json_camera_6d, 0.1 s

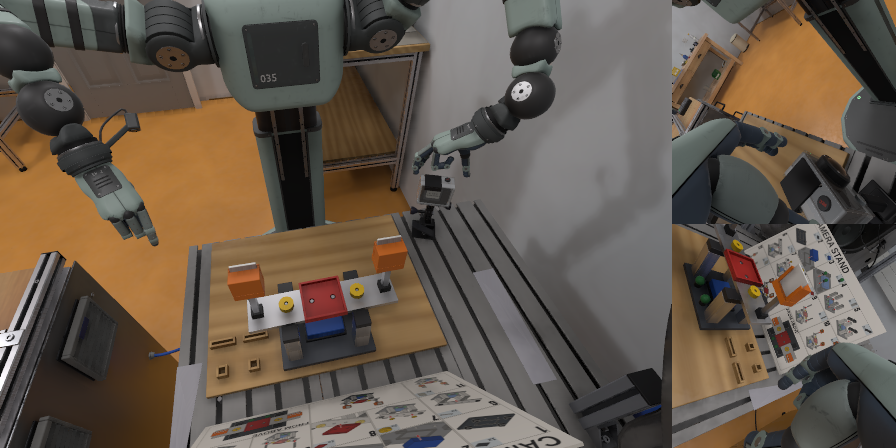R -306 9 544, 1 66 75, 67 56 -49, 29, tips 12 10 104, 13 68 105, 5 37 62, -8 34 55. L 216 -110 691, 1 66 75, 98 13 -12, 81, tips 12 10 103, 20 -87 105, 5 -90 105, -8 -34 55. Base. Camera 635, 0 -66 -75
{"right": {"position": [-0.306, 0.009, 0.544], "rotation": [0.743, -0.508, 0.437, 0.670, 0.556, -0.492], "gripper": 0.029, "thumb": [0.012, 0.010, 0.104], "index": [0.013, 0.068, 0.105], "middle": [0.005, 0.037, 0.062], "ring": [-0.008, 0.034, 0.055]}, "left": {"position": [0.216, -0.110, 0.691], "rotation": [0.181, -0.742, 0.645, 0.983, 0.131, -0.125], "gripper": 0.081, "thumb": [0.012, 0.010, 0.103], "index": [0.020, -0.087, 0.105], "middle": [0.005, -0.090, 0.105], "ring": [-0.008, -0.034, 0.055]}, "base": [0.000, 0.000, 0.000]}

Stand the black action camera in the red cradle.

{"right": {"position": [-0.306, 0.009, 0.544], "rotation": [0.743, -0.508, 0.437, 0.670, 0.556, -0.492], "gripper": 0.029, "thumb": [0.012, 0.010, 0.104], "index": [0.013, 0.068, 0.105], "middle": [0.005, 0.036, 0.062], "ring": [-0.008, 0.034, 0.055]}, "left": {"position": [0.216, -0.110, 0.691], "rotation": [0.181, -0.742, 0.645, 0.984, 0.131, -0.125], "gripper": 0.081, "thumb": [0.013, 0.011, 0.103], "index": [0.020, -0.089, 0.105], "middle": [0.005, -0.090, 0.105], "ring": [-0.008, -0.034, 0.055]}, "base": [0.000, 0.000, 0.000]}
